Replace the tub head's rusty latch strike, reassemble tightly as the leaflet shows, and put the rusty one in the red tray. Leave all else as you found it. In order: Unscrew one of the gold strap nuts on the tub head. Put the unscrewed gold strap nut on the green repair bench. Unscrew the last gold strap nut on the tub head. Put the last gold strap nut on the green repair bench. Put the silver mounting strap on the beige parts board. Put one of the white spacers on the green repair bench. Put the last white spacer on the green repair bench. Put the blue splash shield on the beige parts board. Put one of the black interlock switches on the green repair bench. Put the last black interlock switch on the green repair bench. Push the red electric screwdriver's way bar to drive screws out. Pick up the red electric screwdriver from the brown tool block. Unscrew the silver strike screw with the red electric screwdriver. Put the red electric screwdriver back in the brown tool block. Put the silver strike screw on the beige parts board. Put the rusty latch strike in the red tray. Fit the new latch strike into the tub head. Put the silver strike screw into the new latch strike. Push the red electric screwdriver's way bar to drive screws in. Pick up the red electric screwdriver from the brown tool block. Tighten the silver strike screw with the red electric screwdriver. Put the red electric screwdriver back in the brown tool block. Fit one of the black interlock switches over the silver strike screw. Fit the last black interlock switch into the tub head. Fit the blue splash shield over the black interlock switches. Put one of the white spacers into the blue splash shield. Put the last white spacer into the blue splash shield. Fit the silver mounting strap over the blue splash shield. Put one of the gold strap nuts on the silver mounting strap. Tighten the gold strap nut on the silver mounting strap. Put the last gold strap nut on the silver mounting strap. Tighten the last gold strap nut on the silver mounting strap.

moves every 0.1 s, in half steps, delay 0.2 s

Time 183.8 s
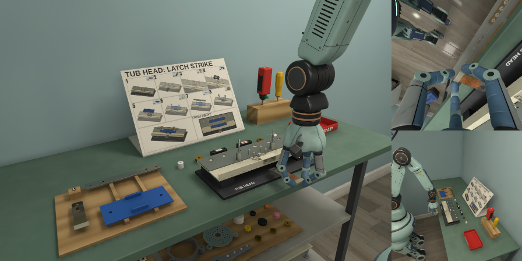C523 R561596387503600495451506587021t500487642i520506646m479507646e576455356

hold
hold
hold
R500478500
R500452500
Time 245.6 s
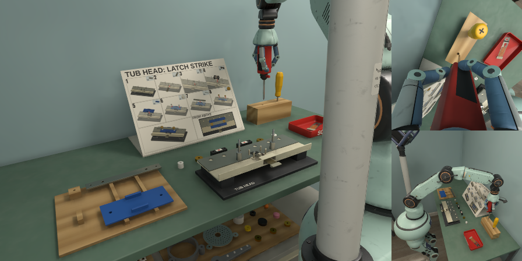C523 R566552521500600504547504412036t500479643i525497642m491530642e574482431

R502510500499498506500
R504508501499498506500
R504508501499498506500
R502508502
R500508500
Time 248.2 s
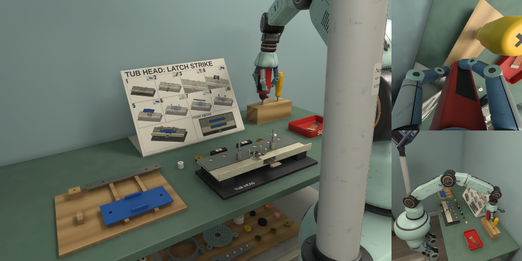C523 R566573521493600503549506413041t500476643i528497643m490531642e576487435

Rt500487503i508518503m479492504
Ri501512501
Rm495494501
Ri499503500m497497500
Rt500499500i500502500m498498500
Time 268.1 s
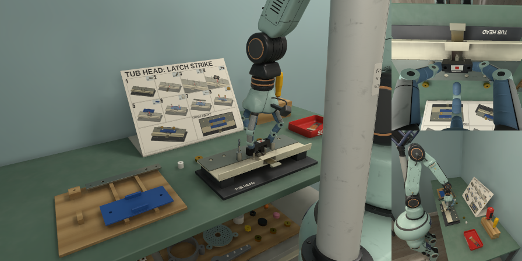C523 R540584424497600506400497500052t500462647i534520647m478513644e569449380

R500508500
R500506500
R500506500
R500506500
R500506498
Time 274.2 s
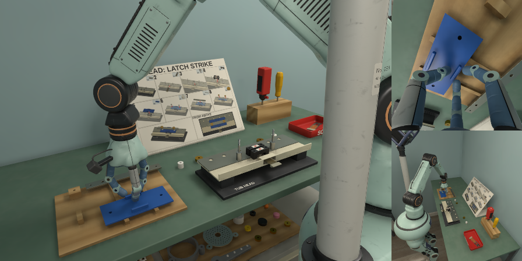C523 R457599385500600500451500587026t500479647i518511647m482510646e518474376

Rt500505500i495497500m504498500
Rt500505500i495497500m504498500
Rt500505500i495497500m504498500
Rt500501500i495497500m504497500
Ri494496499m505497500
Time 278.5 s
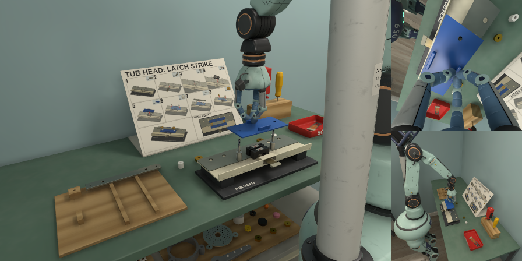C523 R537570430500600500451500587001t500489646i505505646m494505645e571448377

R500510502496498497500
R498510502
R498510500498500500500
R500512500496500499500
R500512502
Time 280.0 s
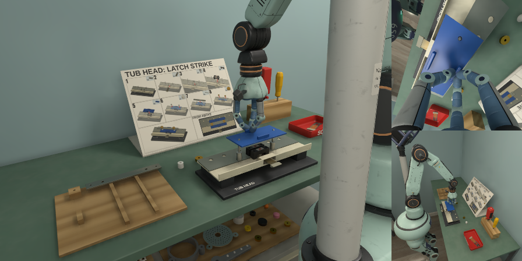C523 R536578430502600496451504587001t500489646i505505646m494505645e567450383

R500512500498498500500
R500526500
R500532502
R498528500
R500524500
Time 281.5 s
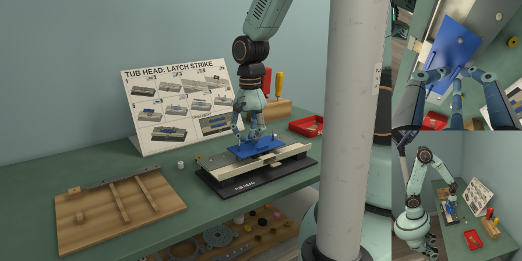C523 R536586430502600495450505586023t500478646i515510646m485510646e563453389

Rt500501500
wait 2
R500480500
R498456500t500496500i504502500m496502500
R486438497
R466436497
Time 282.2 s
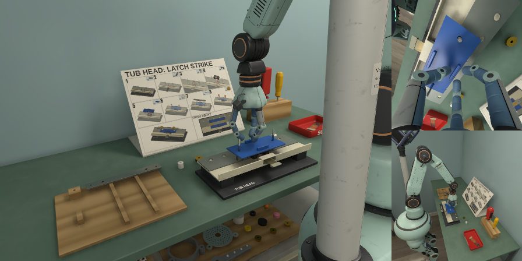C523 R536583430502600495450505586026t500479646i518511647m482511646e564452388

R431458498
R399486495502500500500
R387504495
R385506494504502503500
R385510494
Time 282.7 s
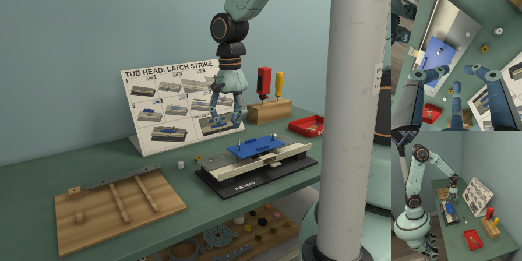C523 R519572429502600497450504586034t500475646i522513647m479512646e564451383

R387516493504502503500
R401534494
R421554496502500502500
R447568499
R469574500
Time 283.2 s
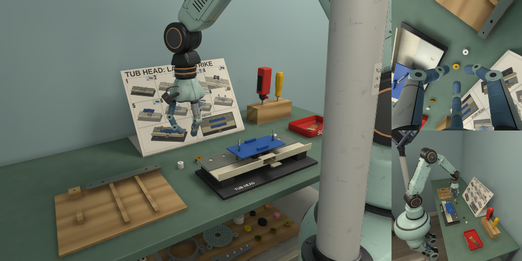C523 R490578428502600499451502587034t500475646i522513647m479513646e547458389

R486566499
R496552499
R500528500
hold
hold
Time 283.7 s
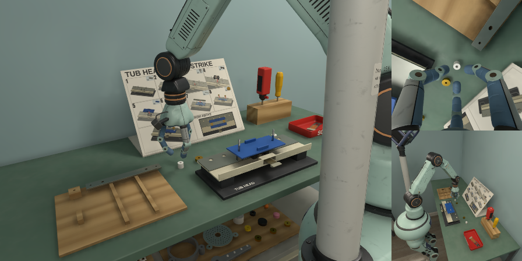C523 R484594427501600499451501587034t500475646i522513647m479513646e535468395

hold
R500520500502500502500t500501500i498498499m501499500
R500540500t500505498i493496497m505497498
R500542500t500501500i498499500m501499500
R500532500t500504499i495498499m504498499
R500518500t500499501i501501501m500500501
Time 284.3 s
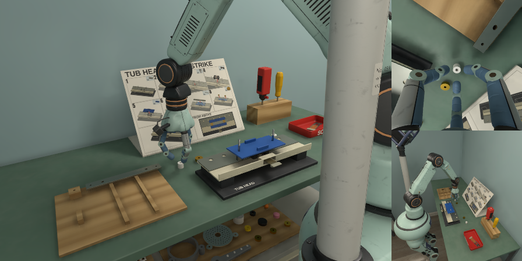C523 R484599427500600500451500587031t500476646i520511646m480512646e533470396

Rt500503499i496498498m504497498
Rt500500501i500499500m500500501
Rt500504499i495497499m504498499
Rt500503501i499499502m501500502
Rt500503501m502499501
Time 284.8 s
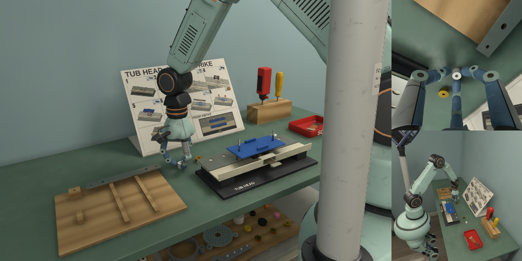C523 R484603427500600500451500587023t500479646i516509645m483510645e531472398

Rt500503501i498499501m502499501
Rt500504500i496498500m504498500
Rt500505500m504498500
Rt500505500i496498500m504497500
Rt500503499i496498498m504498498
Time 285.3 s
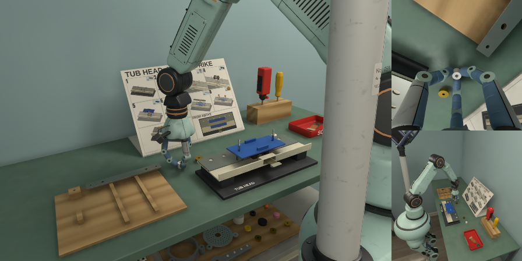C523 R484603427500600500451500587015t500484647i513508647m486508647e531472398

Rt500505496i492495495m508495495
Rt500508495i489493493m511493493
hold
Ri490495494m510495494
hold
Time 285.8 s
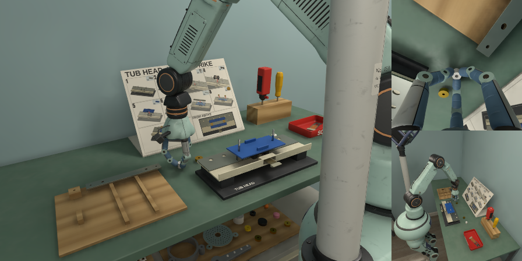C523 R484603427500600500451500587012t500486646i512506646m487507646e531472398

hold
R500480500
R500456500
R500434500
R502420498
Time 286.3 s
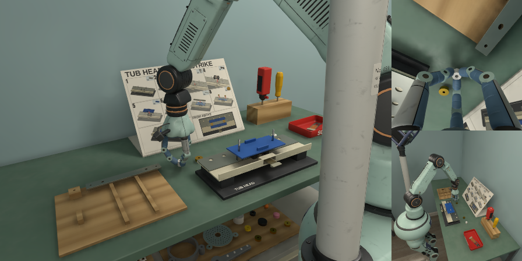C523 R484600428500600500451500587012t500486646i512506646m487507646e532471397

R507412497
R513412497
R533416490
R554426485
R578442479
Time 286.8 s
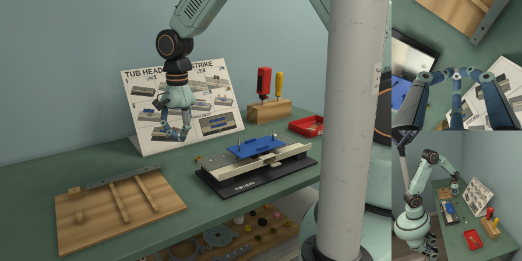C523 R486578427499600501451499587012t500486646i512506646m487507646e542461390

R597458473
R606470471
R608478471
R604488472
R593500474
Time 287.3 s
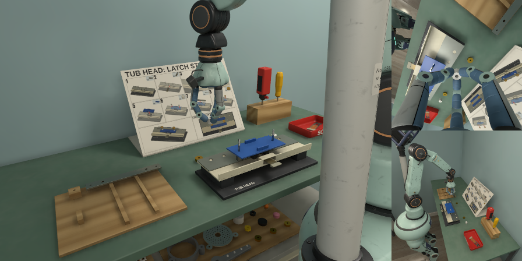C523 R510565420499600500451499587012t500486646i512506646m488507646e563449378

R559520484
R522534494i490496495m509494495
R504526501
R500510500
hold
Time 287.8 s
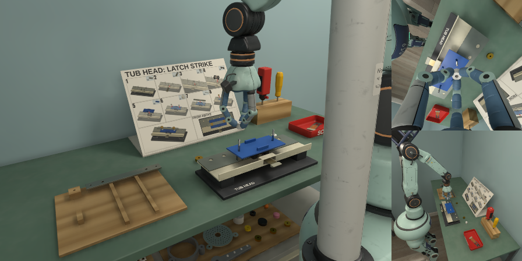C523 R526568416499600500451500587012t500486646i512507646m487507646e574446370

hold
hold
R500504502
R500510502
R500512500
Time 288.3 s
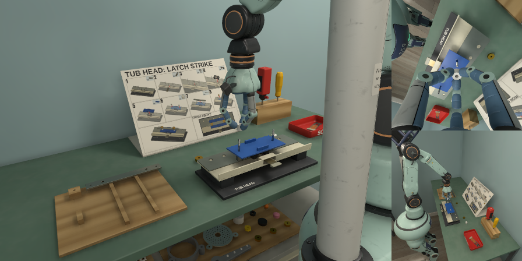C523 R526569416500600500451500587012t500486646i512507646m487507646e573446371

R500512500
R500510500
R500510502
R500512502
R500512500
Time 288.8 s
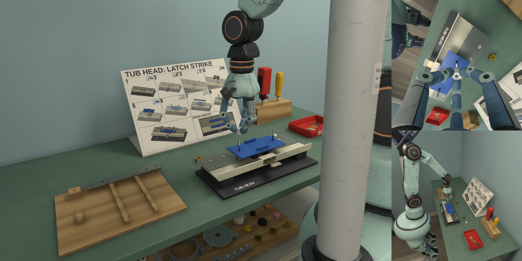C523 R526572416500600500451500587012t500486646i512507646m487507646e571447373

R500512500
R500510500
R500510500
R500510500
R500508500
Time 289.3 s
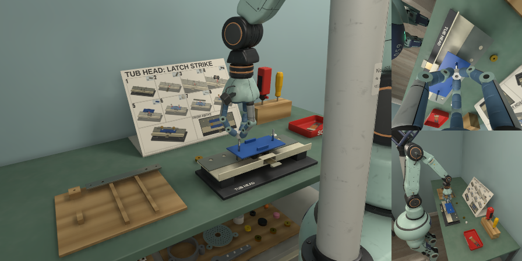C523 R526575416500600500451500587012t500486646i512507646m487507646e569448375

R500506500500502500500
R500506500
R500508500
R500506500
hold
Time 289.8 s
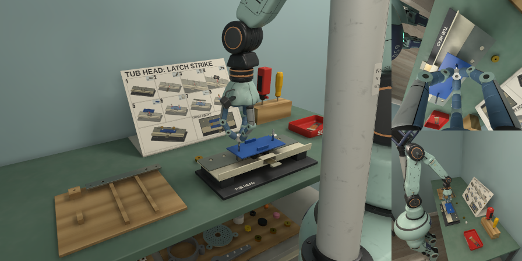C523 R526577416500600500452500588012t500486646i512507646m487507646e568448376

hold
R500512500
R500524500500498500500t500508496m510496495
R500528502
R500526500
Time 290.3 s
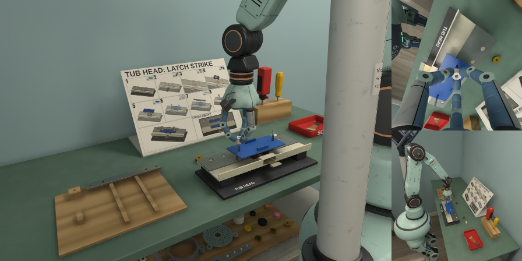C523 R527579416500600500451500587012t500486646i512507646m487507646e567448377

R500522500
R500514500t500506497i493497496m507496496
R500508500t500502499i497499499m502498499
Rt500499500i501500500m499500500
Rt500497500i503501500m497501500
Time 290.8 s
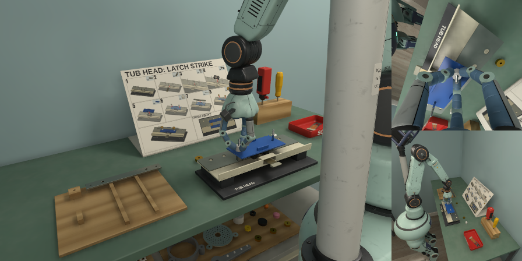C523 R526585416500600500451500587013t500486646i512507646m487508646e563450381

Rt500495500i504502500m496503500
Rt500493500i506504500m494503500
Rm496502501
hold
hold
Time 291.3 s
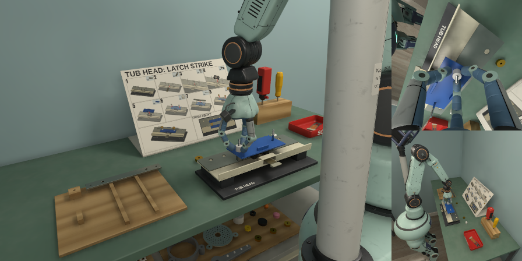C523 R526585416500600500451500587026t500479646i518510646m482511646e563450381

Rt500500501
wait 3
R500478500
R502454502t500497500i502501501m498501500
R513440517
R527442536
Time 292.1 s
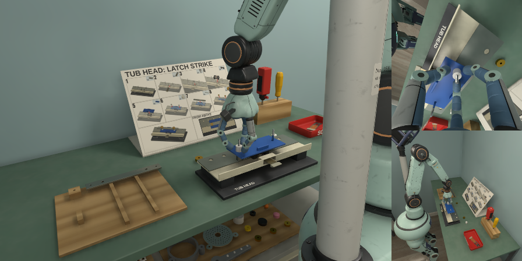C523 R526583416500600500451500587029t500478647i520511646m481511647e564450380

R546464565
R562490586500500498500
R570502598
R569504600
R571504601
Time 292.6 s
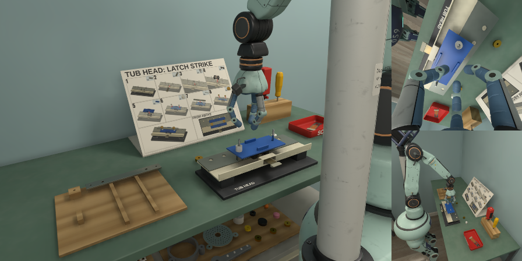C523 R536572429499600500451500587033t500475647i521512647m479512647e571448377

R571506601
R571508601
R568512596
R562530586
R552552572
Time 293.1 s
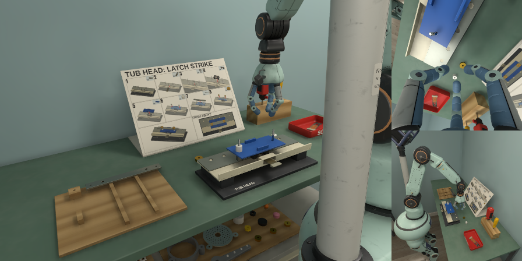C523 R555573456499600499451500587033t500475647i521512647m479512647e571453392

R535570550
R520576531
R509568514
R503554505
R500530500
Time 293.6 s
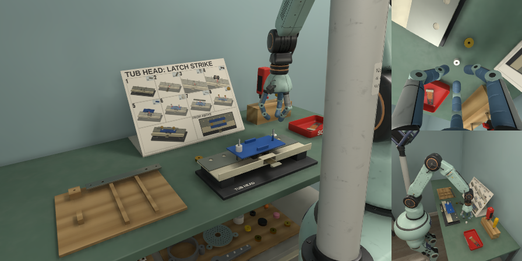C523 R567587473500600499451501587033t500475647i521512647m479512647e573462411

hold
hold
hold
R498520498t500503499i496498499m504498499
R498540498t500507498i492495497m508495497
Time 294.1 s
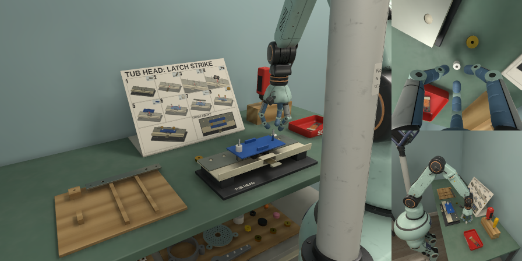C523 R567594473500600500451500587033t500475647i521512647m479512647e573466415

R498542498t500503499i497498499m503498499
R500532500t500505499i494497498m505497498
R500518500t500498501i503502501m497502501
hold
hold
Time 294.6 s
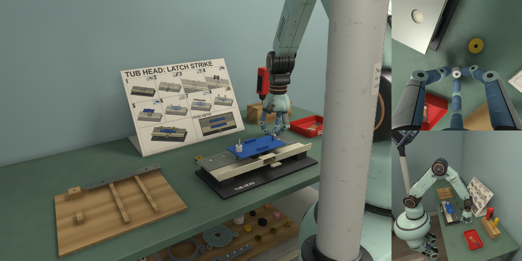C523 R567602473500600500451500587022t500480646i516509645m484509645e572470420

Rt500504500i498499501m502499501
hold
Rt500505500
Rt500504500i496497500m504498500
Rt500504500i496497500m504497500
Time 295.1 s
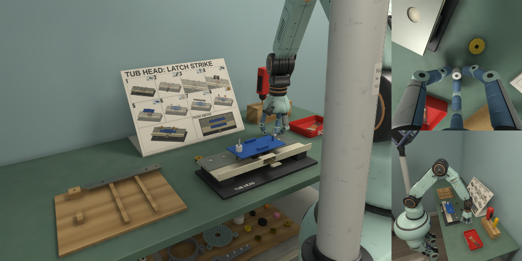C523 R567603473500600500451500587022t500481646i517510647m483510647e572470420

Rt500504500i496497500m504497500
Ri499500500m502499500
Rt500503498i495498497m504498497
Rt500506497i491495495m509495495
Rt500508496i488493493m512493493
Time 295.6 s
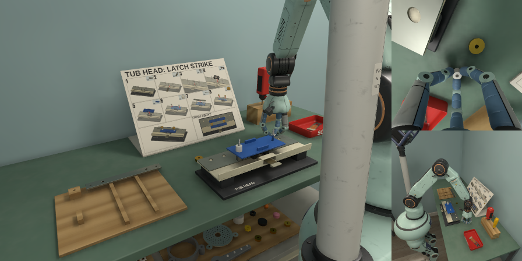C523 R567603473500600500451500587015t500486647i514508647m486508647e572470420

Rm511494494
hold
hold
R500480500
R500456500
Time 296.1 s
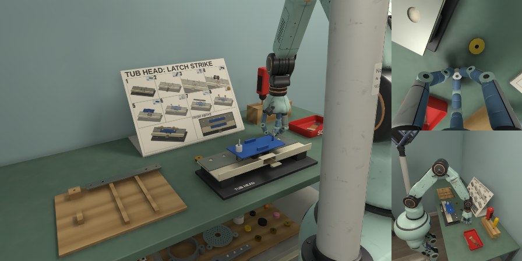C523 R567603473500600500451500587012t500486646i513507646m487507646e572470420

R500434500
R500420498
R497412493
R495412487
R490418469
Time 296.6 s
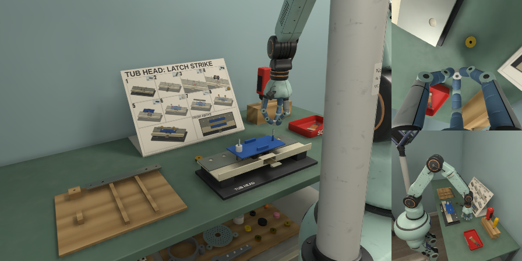C523 R567585472500600500451500587012t500486646i513507646m487507646e573461409

R484426448
R475442423
R469458406
R465470395
R465478393
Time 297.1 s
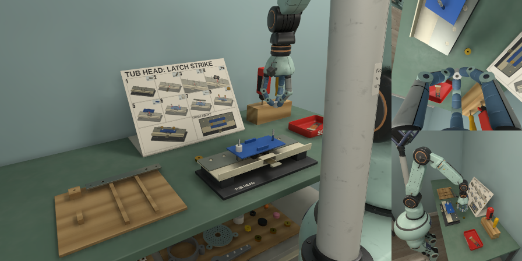C523 R562567456500600501451499587012t500486646i513507646m487507646e574450387

R466488397
R470500408
R481520443
R492534478
R496526497
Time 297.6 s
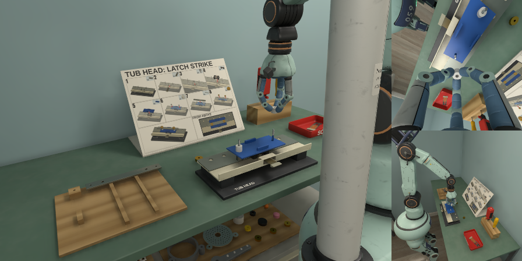C523 R554565431501600501451499587012t500486646i513507646m487507646e577446369

hold
hold
hold
hold
R500502500
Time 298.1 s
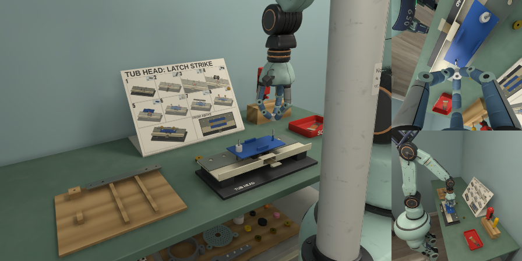C523 R553568431500600500451500587012t500486646i513507646m487507646e576446371

R502506500
R502510500
R500510500
R500510500
R500512500
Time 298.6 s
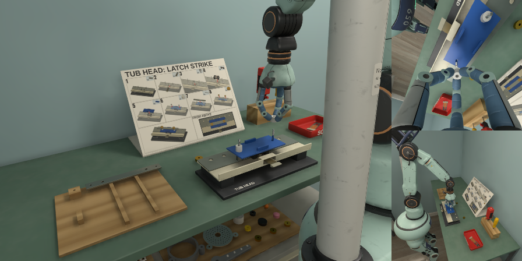C523 R554570431500600500451500587012t500486646i513507646m487507646e576446372

R502512500
R502512500t500508496i490495495m510495495
R500510500
R500510498
R500512498
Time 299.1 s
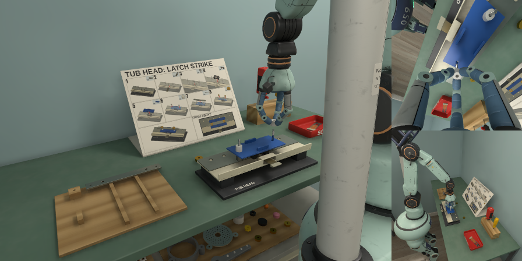C523 R554573431500600500451500587012t500486646i513507646m487507646e575447374

R502512500
R502510500
R500508500
R498506500
R500506500
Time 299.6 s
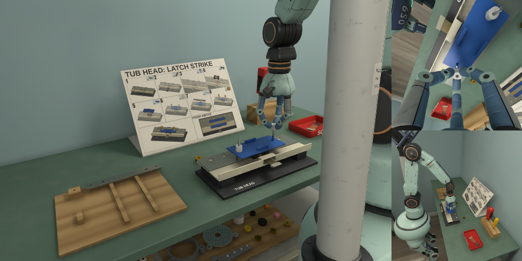C523 R554576431500600500451500587012t500487646i513507646m488507646e574447376

R500508500
R500506500
hold
hold
R500512500
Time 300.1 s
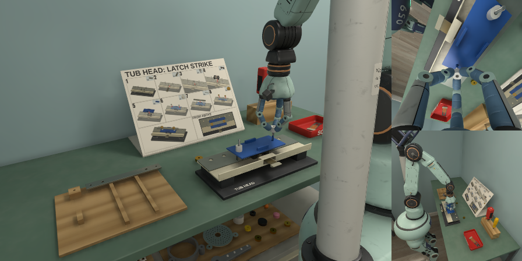C523 R554577431500600500451500587012t500487646i513507646m488507646e574448378

R500524500500502500500
R500528502
R500526500
R500522500
R500516500t500506497i492496496m508496496
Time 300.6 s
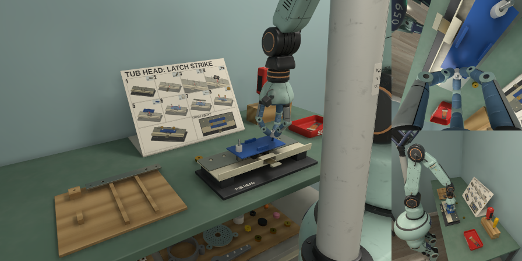C523 R554582431500600500452500588012t500487646i513507646m488507646e572449382

Rt500502499i497499499m503499499
Rt500499500i501500500m499501500
Rt500497500i503502500m497502500
Rt500495500i504502500m496502500
Rt500492500i506504500m494503500
Rt500494500
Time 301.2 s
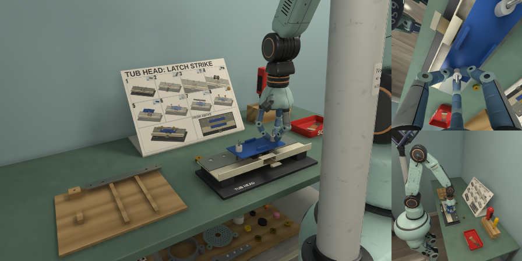C523 R554585431500600500452500588016t500485646i514508647m486508646e571450385

Ri503502500m497502500
hold
hold
R500478500
R496454499t500493500i506503500m494503500
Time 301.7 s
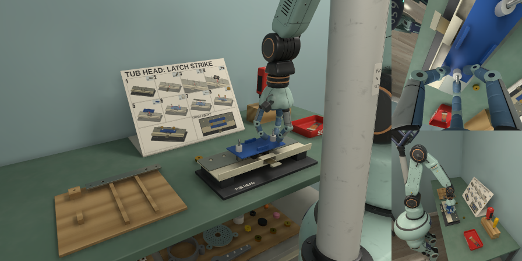C523 R554585431500600500452500588029t500478646i520511647m481511646e571450385

R480442496t500491500i508505500m492505500
R457442491498500500500
R423464486
R395490484m498501500
R381502482496500501500
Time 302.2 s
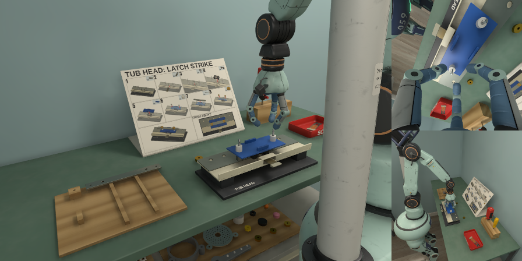C523 R547572430500600500452500588046t500469646i527515647m474516646e574447375

R378504479496500501500
R380504477t500499501
R382502478498500502500
R382502480
R377504481498500502500
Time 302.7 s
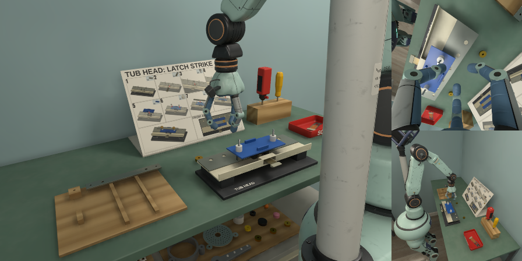C523 R516572424502600499452502588048t500468647i528516647m472516646e564450381

R380504479496500501500
R382504480
R380504479498500502500
R378504479
R380506479498500502500
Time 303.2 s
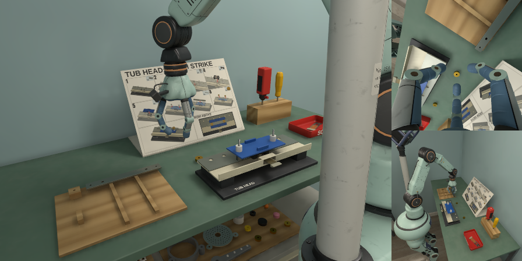C523 R480573418503600496452504587048t500468647i528516647m472516646e542460386

R384510480
R395526482498500502500
R409546485
R437566491
R462576494
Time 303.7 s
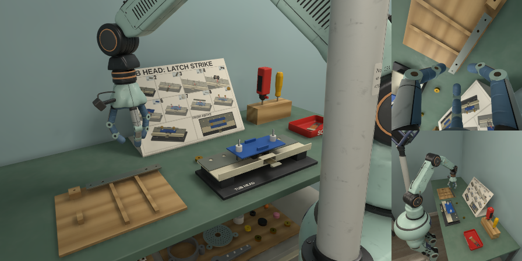C523 R453577413503600495452506587048t500468647i528516647m472516646e525472387

R484568499
R494552501
R500528500
R502510500500500500500
hold
